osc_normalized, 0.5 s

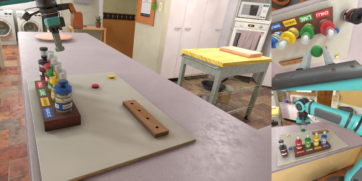R 421 327 238, 21 2 -98, -7 100 0, 35. Camera 345 -563 432, 42 82 -40, 90 -42 9

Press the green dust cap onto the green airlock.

[-0.132, -0.120, -0.063, 0.001, -0.014, 0.000, 0.53]
